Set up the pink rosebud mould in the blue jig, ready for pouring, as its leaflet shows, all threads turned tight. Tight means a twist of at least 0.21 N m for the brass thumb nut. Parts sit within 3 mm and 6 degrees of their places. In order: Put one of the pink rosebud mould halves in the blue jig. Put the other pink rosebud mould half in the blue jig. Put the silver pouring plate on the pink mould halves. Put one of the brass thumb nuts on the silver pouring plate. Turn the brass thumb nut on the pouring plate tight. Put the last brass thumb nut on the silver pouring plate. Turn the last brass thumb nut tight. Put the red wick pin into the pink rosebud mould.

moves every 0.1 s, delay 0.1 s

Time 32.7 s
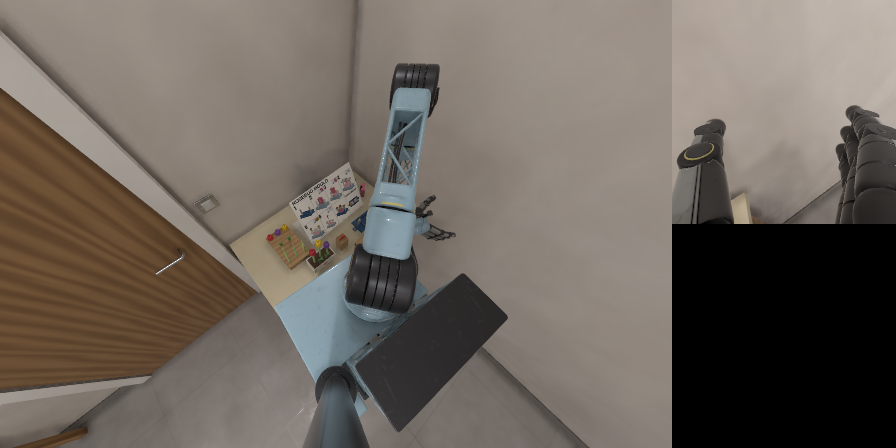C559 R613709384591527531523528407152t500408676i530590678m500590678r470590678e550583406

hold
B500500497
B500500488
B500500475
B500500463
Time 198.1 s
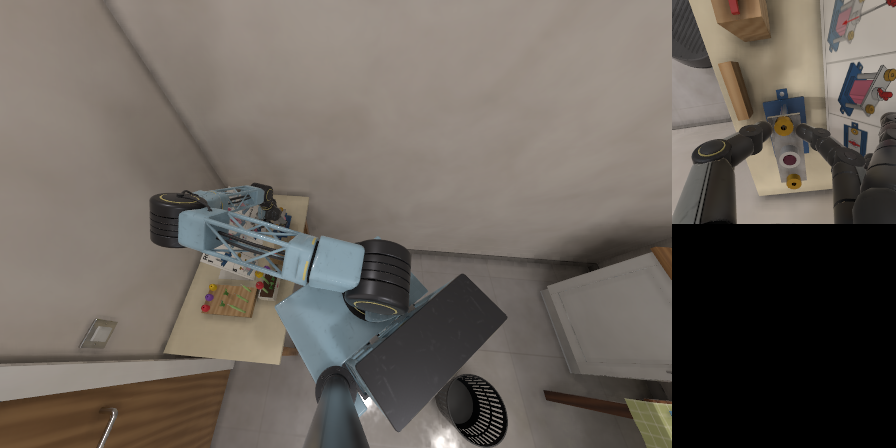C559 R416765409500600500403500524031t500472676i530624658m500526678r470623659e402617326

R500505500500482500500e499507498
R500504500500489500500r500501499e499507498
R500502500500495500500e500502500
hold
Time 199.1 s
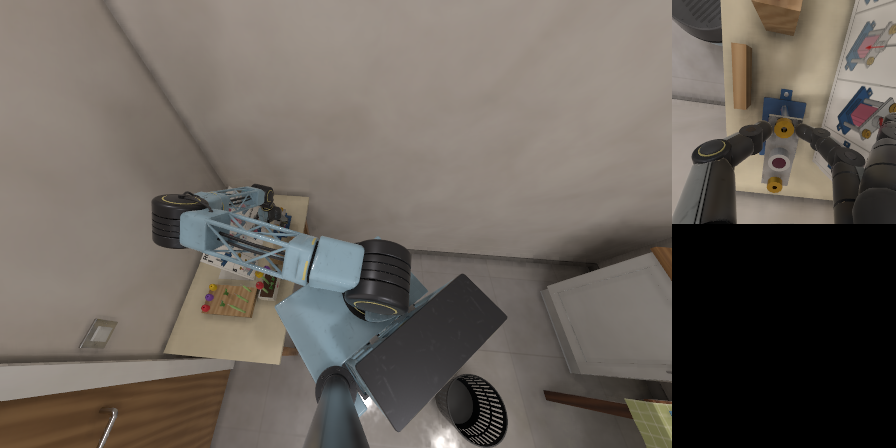C559 R416766409500600500400500499030t500472676i530625657m500526678r470624657e402618326

Rt500505500m500494500
Rt500503499m500495498r500500501
Rt500509496i500497503m500485494r500498503
Rt500515494i500493506m500476490r500493506
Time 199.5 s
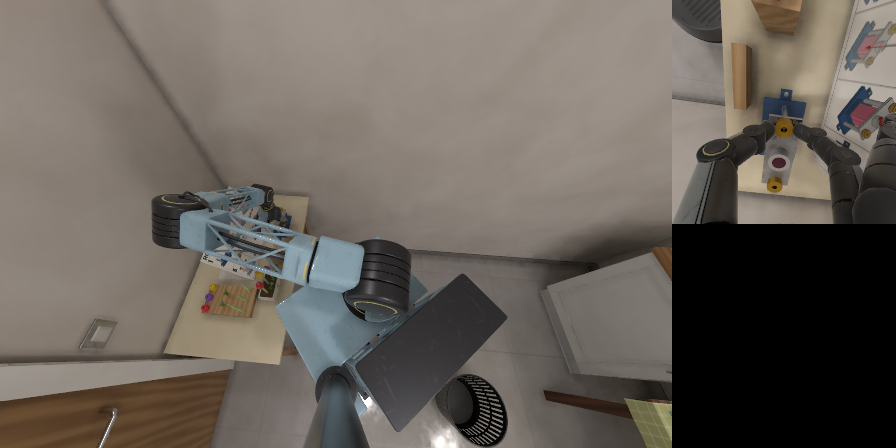C559 R416766409500600500400500499023t500476676i530625657m500522679r470625656e402618326

R500500500t500517493i500491508m500474488
Ri500492506m500474489r500489508
Ri500492506r500494505
Ri500493505r500497502
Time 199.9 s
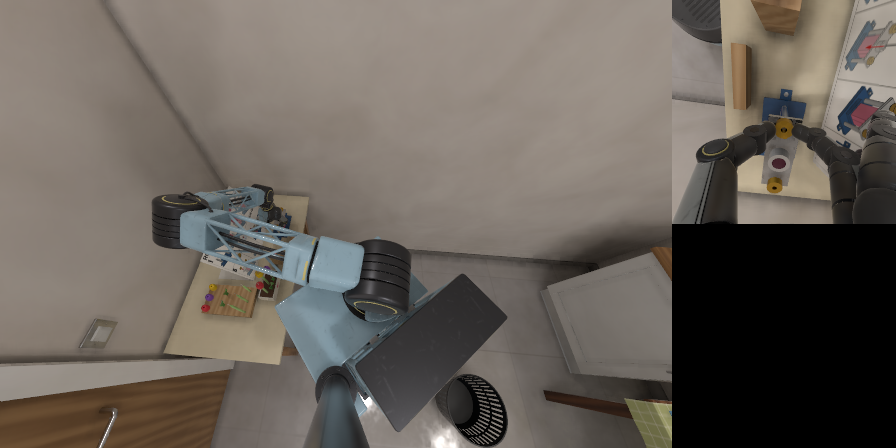C559 R416766409500600500400500500020t500477675i530614666m500520678r470610669e402618326

Ri500497502r500499500
hold
R500500500500502500500r500496502
R500500500500507500500r500493504
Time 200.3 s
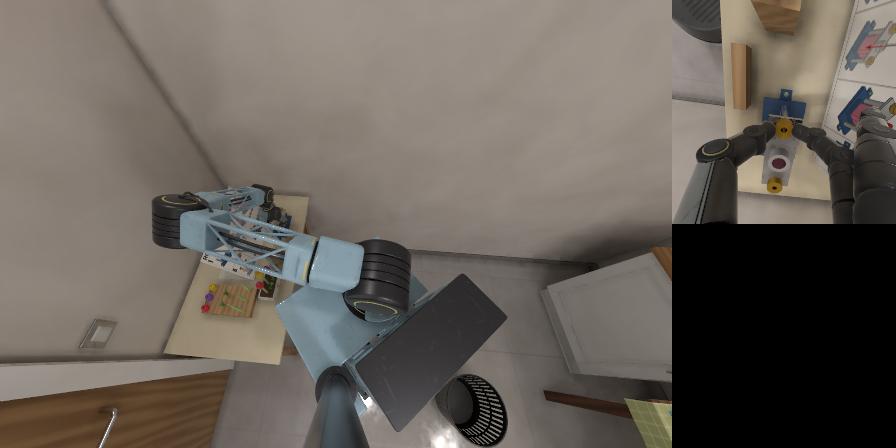C559 R416766409500600500400500500020t500477675i530606672m500520678r470607670e402618326

R500500500500510500500
R500500500500512500500r500494503
R500500499500512500500
R501500499500512500500r500496502
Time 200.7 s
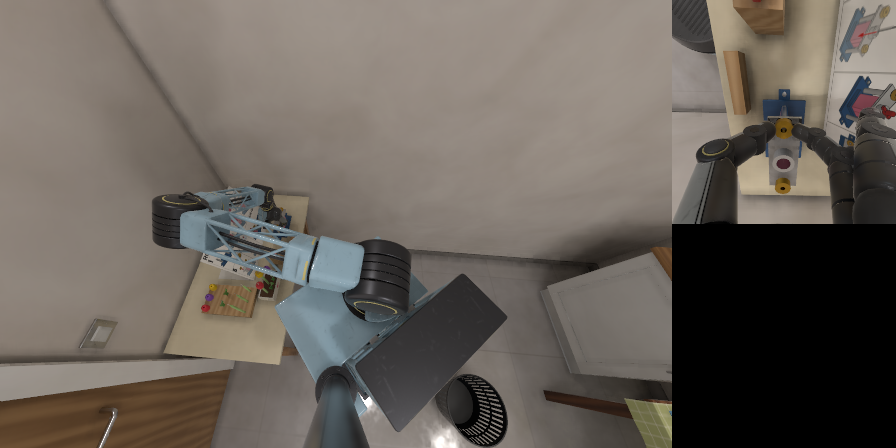C559 R415766409500600500401500515020t500477675i530605672m500520678r470600674e402618326

R501500500500512500500r500496502
R500500500500513500500
R500500500500511500500
R500500500500508500500
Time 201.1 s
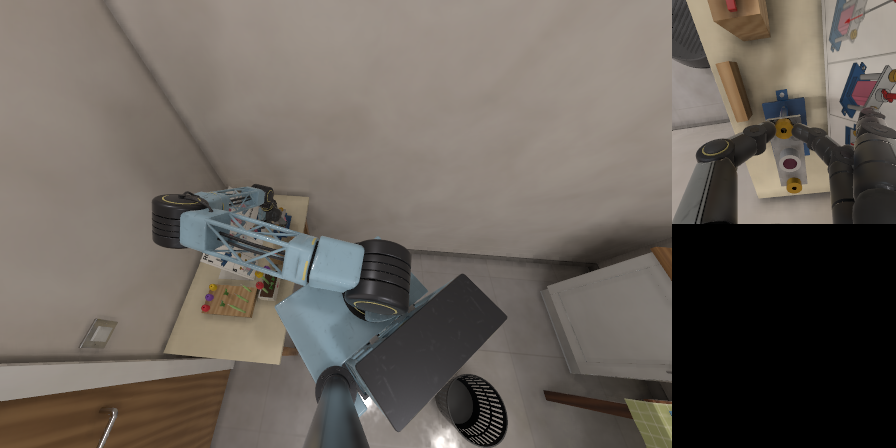C559 R416766409500600500405500531020t500477675i530605672m500520678r470596676e402618326

R500500500500505500500
R500500500500505500500
R500500500500505500500
R500500500500505500500
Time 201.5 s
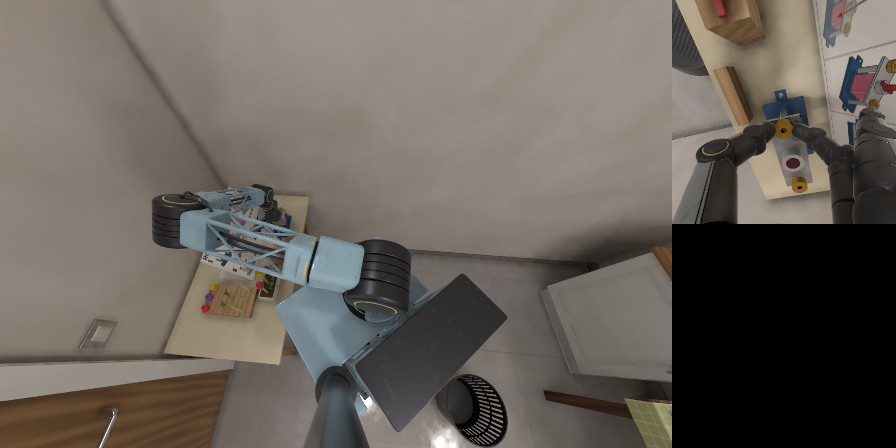C559 R416766409500600499407500538020t500477675i530605672m500520678r470596676e402618326

R501500500500505500500
R501500500500505500500
R500500500500505500500
R500500500500505500500
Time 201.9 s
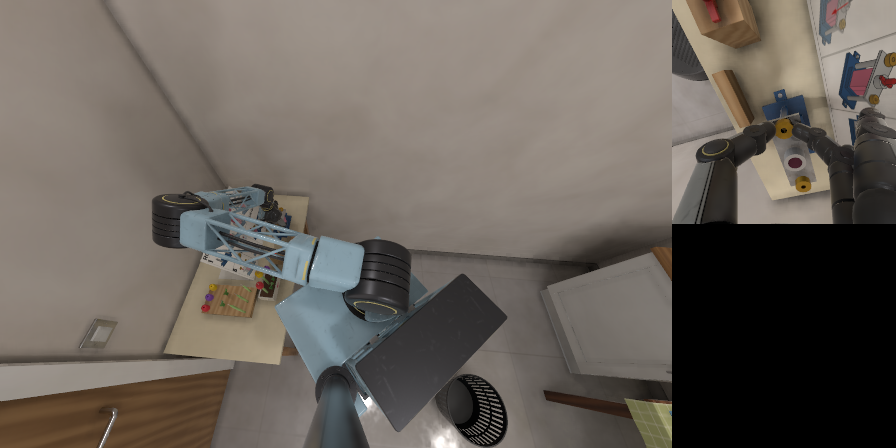C559 R416766409500600499410500543020t500477675i530605672m500521678r470596676e402618326

R501500500500505500500
R501500500500505500500
R500500500500499500500
hold
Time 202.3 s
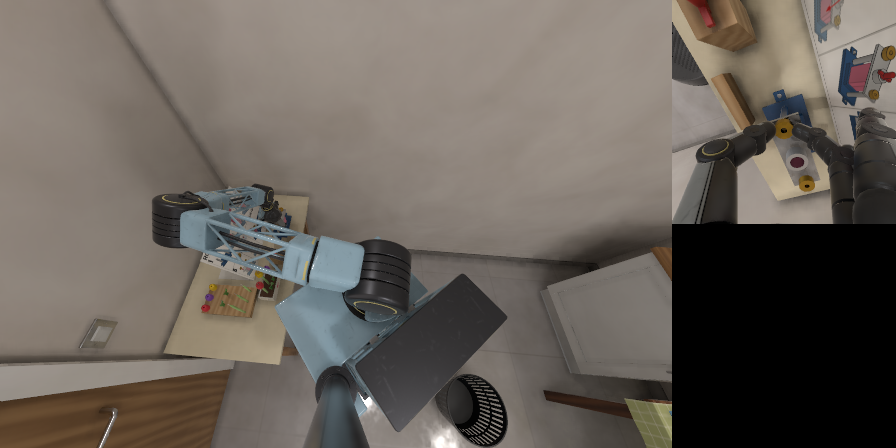C559 R416766409500600499412500547020t500477675i530605672m500521678r470596676e402618327

hold
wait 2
Rt500509497i500502499m500485495
R500500500499501501500t500501500i500501500m500498500
R500499500498501501500t500499500m500501500
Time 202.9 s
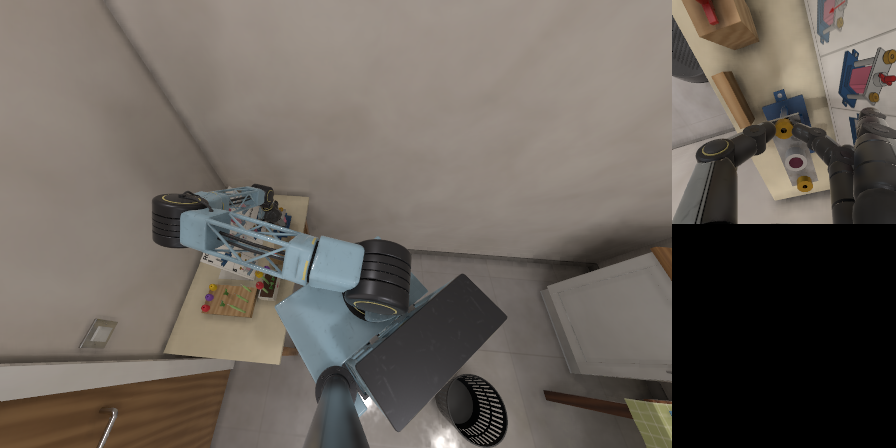C559 R416766409500600499410500544021t500477675i530606672m500521678r470596676e402618327

hold
R500500500499500501500t500499499m500500499
R500499500499500501500m500500499
R500497500500500499500t500497500i500502499m500503500r500502499
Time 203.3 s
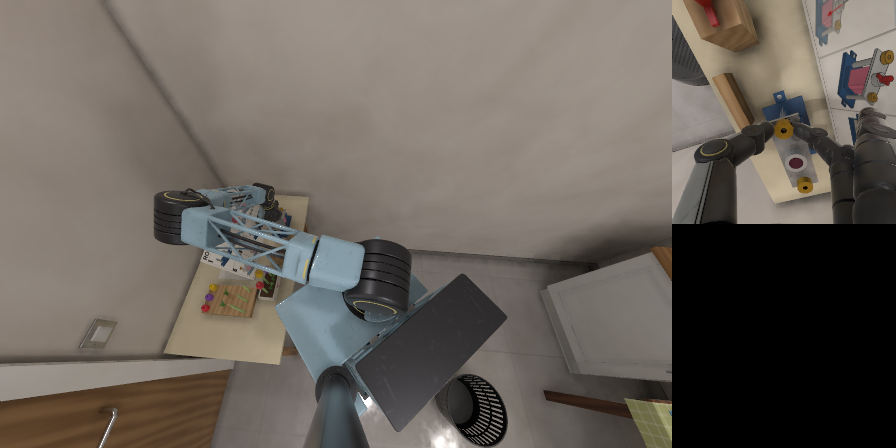C559 R416766409498600497410500544025t500475675i530605672m500523678r470596676e403617329

R500494500502500498500t500497500m500504500
R500488499503500499500i500503498r500504498
R500482500i500510493r500515491
R501481501i500513490r500517490
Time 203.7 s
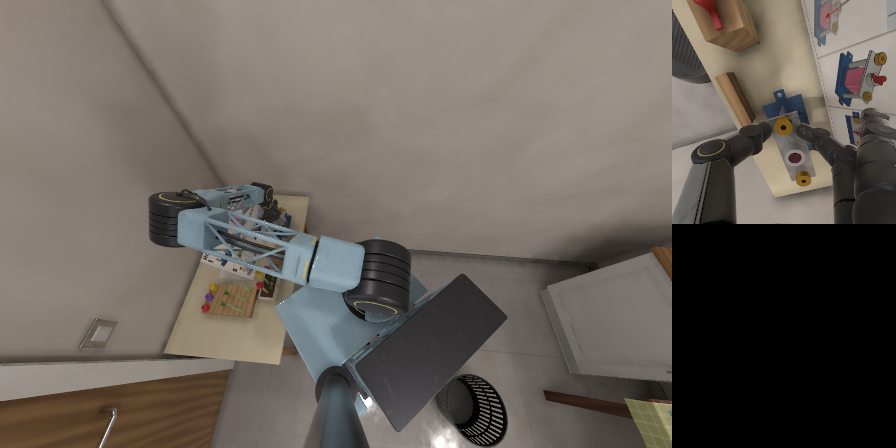C559 R415762409500600500410500544031t500472675i530607671m500526678r470599675e402616326

R501485501i500512491r500519487
R500492500i500509492r500515489
Ri500509492r500510492
Rt500500501i500505496r500506495
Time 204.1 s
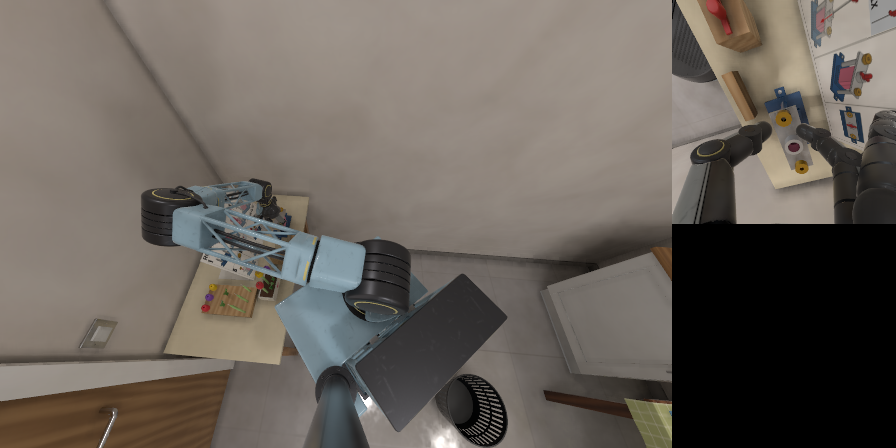C559 R416757409500600500410500544032t500472675i530618663m500527678r470620661e402611325

Ri500505496
R501498498t500499500i500505496
R501492491501497500500t500499500i500503497r500501499
R502485480503492500500
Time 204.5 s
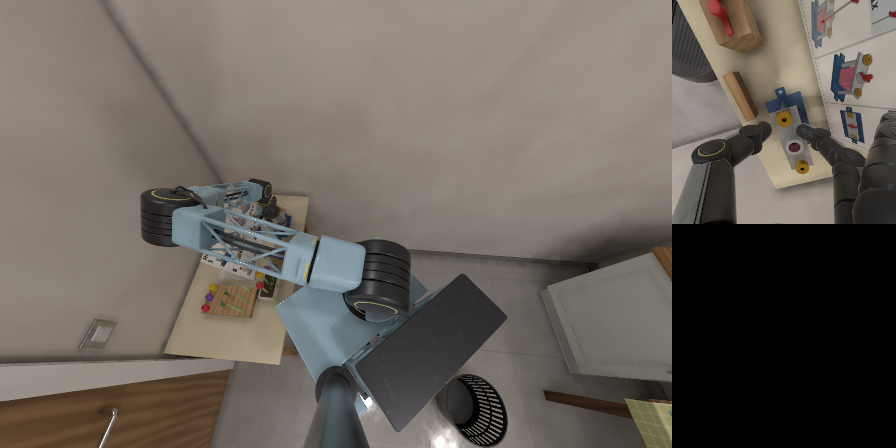C559 R416757409500600500410500544032t500471676i530623659m500527678r470624658e402611324

R503478461506485500500e494474456
R505476446508480500500e494469439
R506481439509477499500
R507489439509477498500
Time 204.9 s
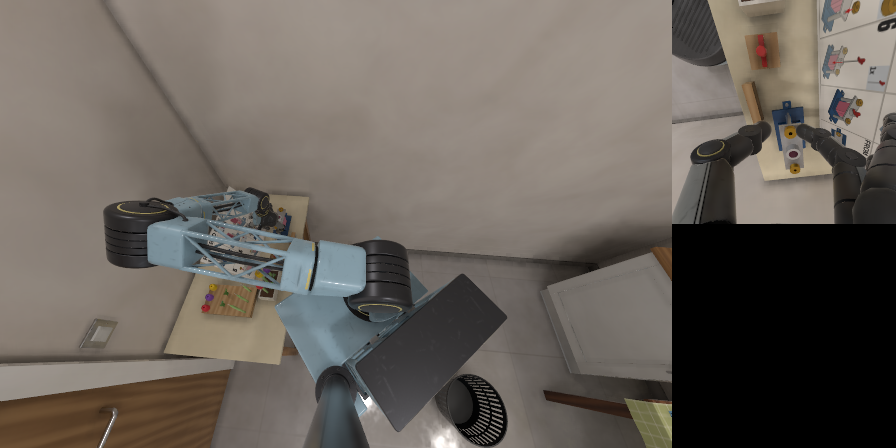C559 R417748392498600509403496522033t500471676i530624657m500527678r470624657e400600308

R506502444508479497500e500493437
R506514450507481496500e500507444
R504520467505487497500e499514463
R502521485502493499500e498518484
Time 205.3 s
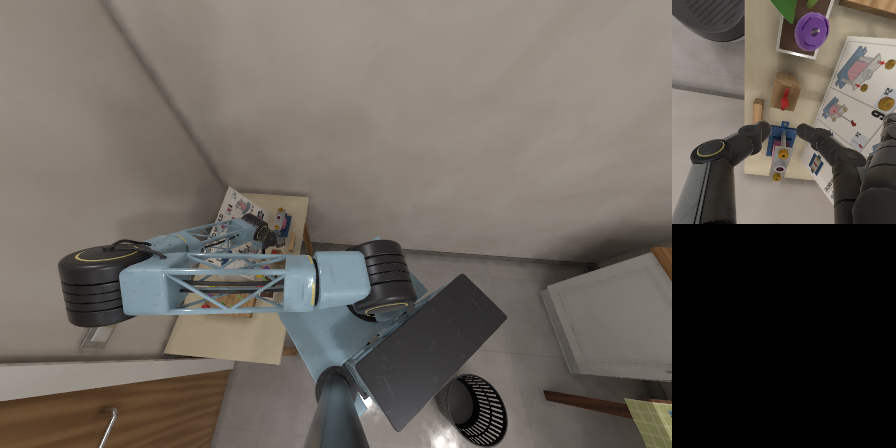C559 R419751369498598520400499492033t500471676i530624657m500527678r470624657e400597282

R501514498
R501507500500500500500
hold
hold
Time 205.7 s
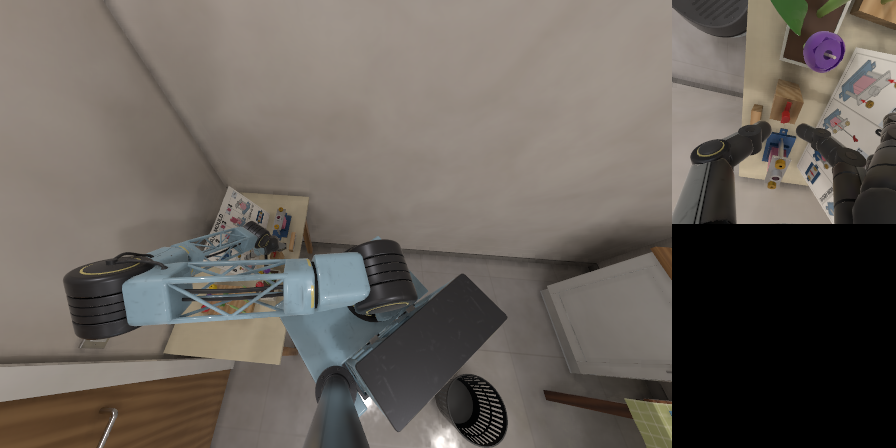C559 R419755367498598521401500489033t500471676i530624657m500527678r470624657e399602278

hold
hold
hold
R499503501500499500500t500501500m500499500
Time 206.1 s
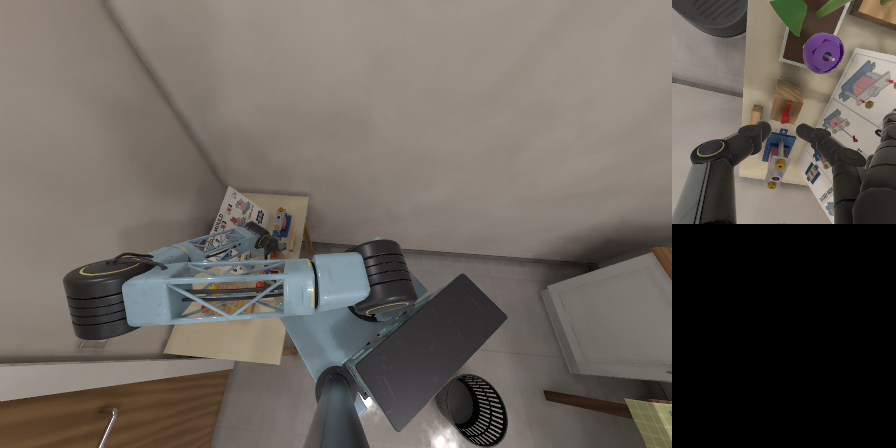C559 R419755367498598521401500489033t500471676i530624657m500527678r470624657e399602278

R499506502
R499510502t500505499i500498502m500492498r500498502
R499512502499499500500t500501500i500501500m500499500r500501500
R500513502t500502500m500498500
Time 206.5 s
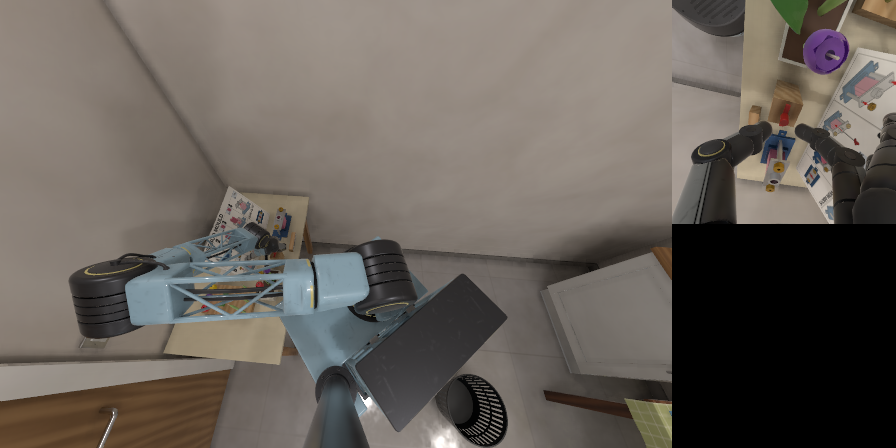C559 R418758368497598521401500488027t500473676i530624658m500523677r470624658e399604278

R500512503t500507498i500497502m500491497r500497503
R499509502t500501500i500499500m500500501r500499500
R500507501t500502500m500497500e499510497
Rt500498501i500503497m500505502r500503497e499507494
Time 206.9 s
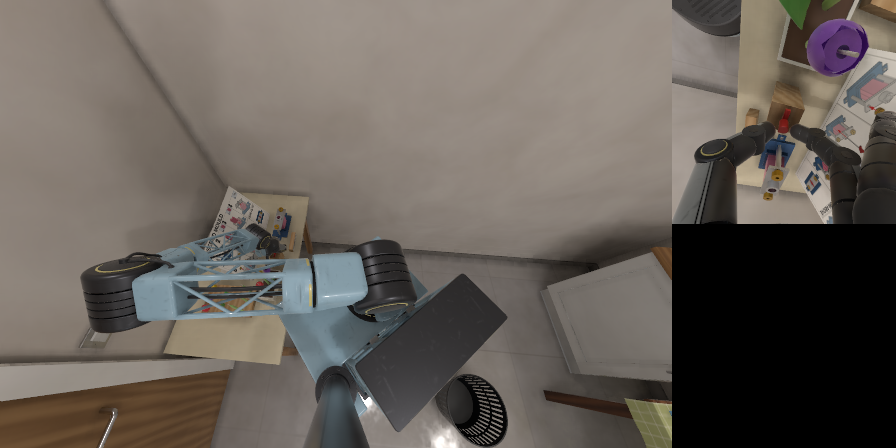C559 R418763369497598520401500488020t500476675i530619662m500520677r470621660e398609281

Ri500503497r500503497
Ri500503497r500503497
Ri500503497r500503497
R500500500i500504497r500503497
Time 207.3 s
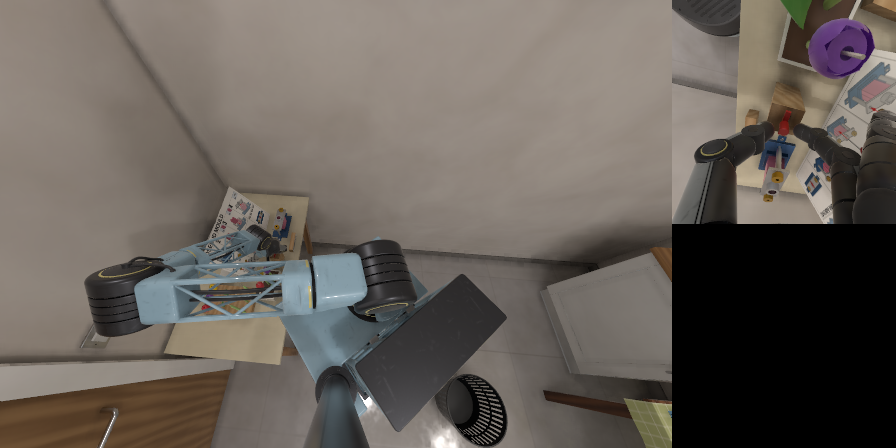C559 R418764369497598520401500488025t500475676i530617664m500523678r470619662e398612280

Rr500503497
Rt500503500i500508493m500497500r500506495
Rt500504500m500495500
Rt500504500
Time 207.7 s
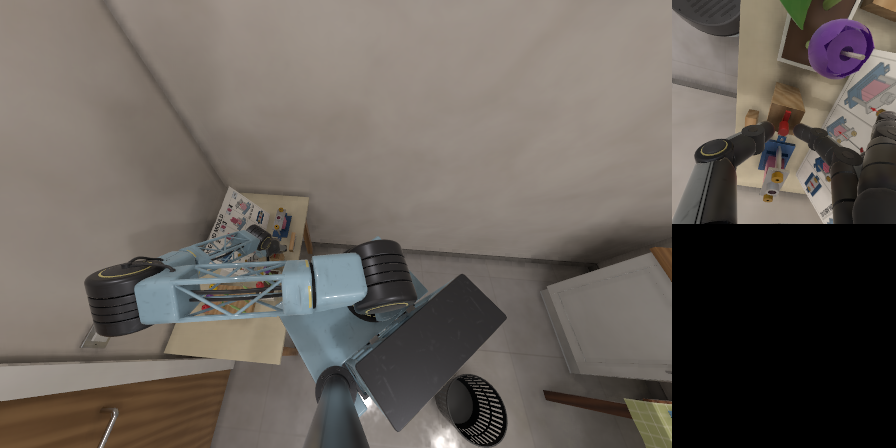C559 R418764369497598520401500488023t500476676i530621661m500522678r470620662e398612280

Rt500504500m500495500
Rt500504500m500495500
Rt500504500m500495500
Rt500504500m500495500
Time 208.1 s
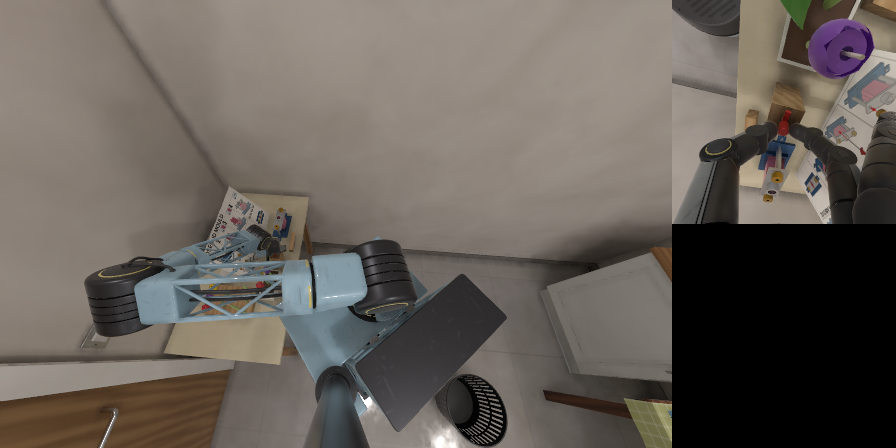C559 R418764369497598520401500488013t500480676i530621660m500516678r470624657e398612280

Rt500501500m500498499
Rt500503499i500502498m500493497r500499501
Rt500507497i500498502m500488494r500495504
Rt500509496i500494505m500485494r500491508
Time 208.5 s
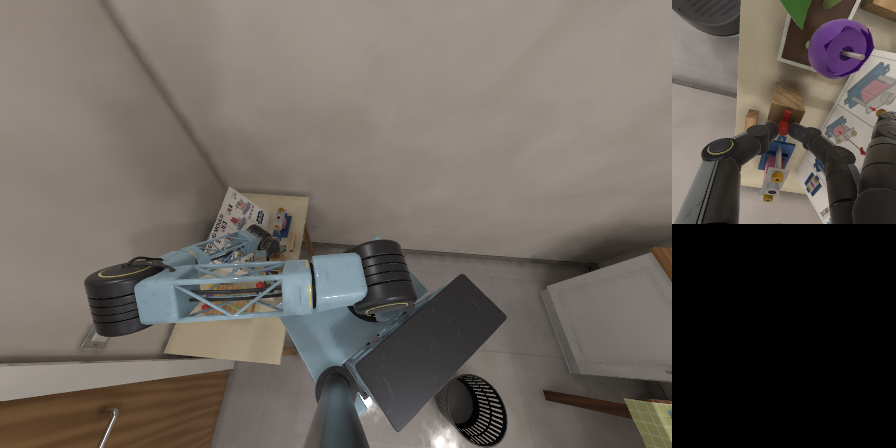C559 R418764369497598520401500488010t500481676i530621660m500515678r470624658e398612280

Ri500492506m500486494
R500495500t500509497i500491507r500492506
R500487500i500493505r500492506
R500476500i500493504r500492506
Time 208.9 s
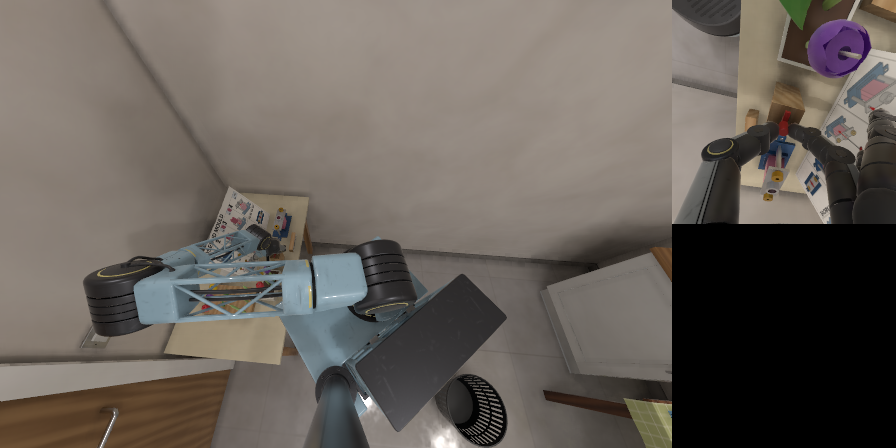C559 R418763369497598520401500488008t500482675i530613667m500514677r470614666e398611280

R500467501i500497502r500492505
R500463501i500496503r500496502e507463498
R500462500i500494503r500499500e508463495
R500462501500498499500i500497502r500497502
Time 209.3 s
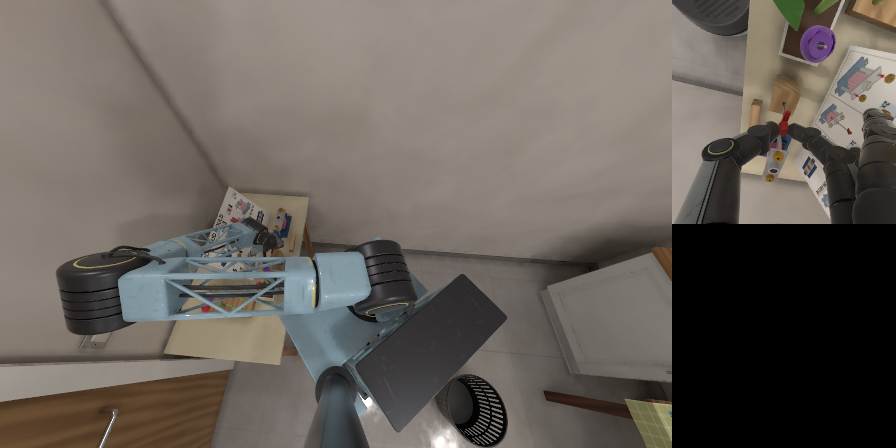C559 R418749369497598520401500487008t500482675i530608671m500514677r470606671e400598279

R499461504500496499500r500494503
R500464515499489499500i500498501
R499466528497478498500i500499500r500497501e505480519
R499469539496469498500r500497501e502489529
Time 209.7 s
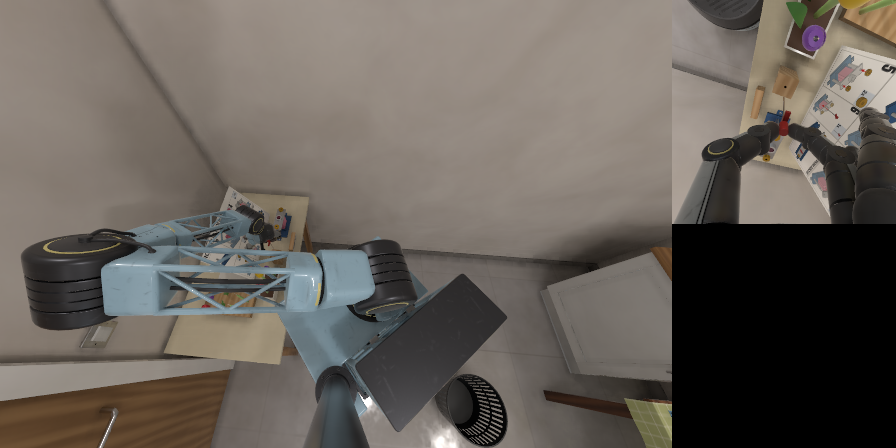C559 R418733373496598519403500476008t500482675i530603673m500514677r470600674e403583280

R499472543496465498500i500498501r500496502
R499477544497464499500i500496502r500495502
R499484544498464500500
R499493543499465501500e501507545
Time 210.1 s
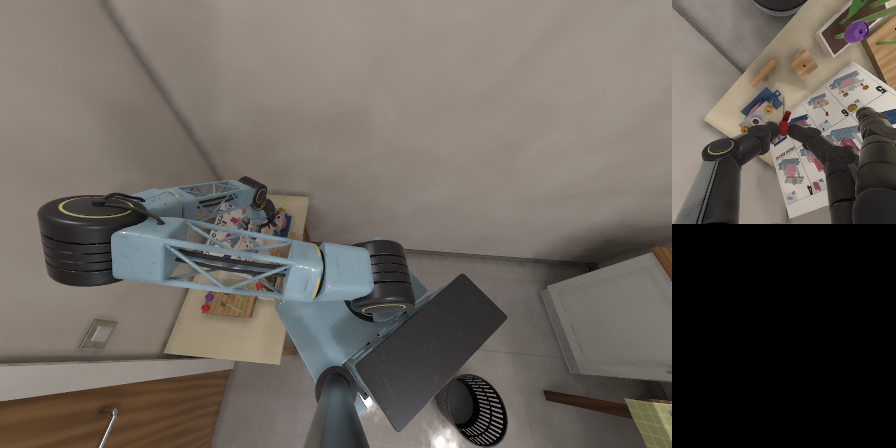C559 R418722390491599511428501431008t500482675i530600674m500514677r470596676e405579294

R499502543499465502500i500497501e501513548
R498511543500464503500e501520550
R499518543500464503500e503523553
R499524541501466504500i500497501e505527552
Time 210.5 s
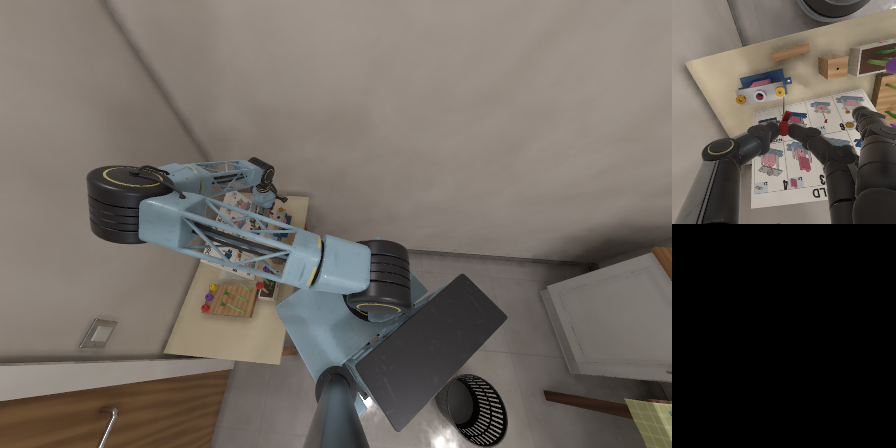C559 R417723408485599503472499404008t500482675i530597675m500514677r470595676e405583314

R499528538501469505500
R500527529501476504500
R500521517501486503500
R499513507501494502500
